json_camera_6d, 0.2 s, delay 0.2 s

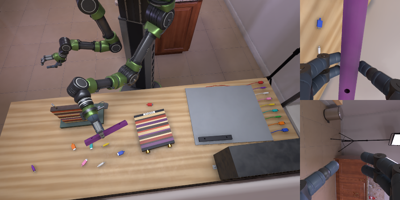R -765 -259 1225, -90 44 6, -24 -37 -90, 34, tips 0 -26 146, 12 25 146, -12 25 146. L -228 156 780, 28 86 42, 45 27 -85, 22, tips 0 19 144, 12 -20 146, -12 -20 146. Base. Camera 1923, 0 -47 -88
{"right": {"position": [-0.765, -0.259, 1.225], "rotation": [0.368, 0.820, -0.438, -0.244, -0.369, -0.897], "gripper": 0.034, "thumb": [0.000, -0.026, 0.146], "index": [0.012, 0.025, 0.146], "middle": [-0.012, 0.025, 0.146]}, "left": {"position": [-0.228, 0.156, 0.780], "rotation": [0.846, -0.429, 0.316, 0.454, 0.271, -0.849], "gripper": 0.022, "thumb": [0.000, 0.019, 0.144], "index": [0.012, -0.020, 0.146], "middle": [-0.012, -0.020, 0.146]}, "base": [0.000, 0.000, 0.000]}

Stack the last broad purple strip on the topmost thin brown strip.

{"right": {"position": [-0.765, -0.259, 1.226], "rotation": [0.369, 0.820, -0.438, -0.243, -0.370, -0.897], "gripper": 0.034, "thumb": [0.000, -0.026, 0.145], "index": [0.012, 0.024, 0.146], "middle": [-0.012, 0.024, 0.146]}, "left": {"position": [-0.364, 0.073, 0.828], "rotation": [0.962, -0.249, 0.113, 0.263, 0.730, -0.631], "gripper": 0.008, "thumb": [0.000, 0.001, 0.137], "index": [0.012, -0.002, 0.139], "middle": [-0.012, -0.004, 0.140]}, "base": [0.000, 0.000, 0.000]}
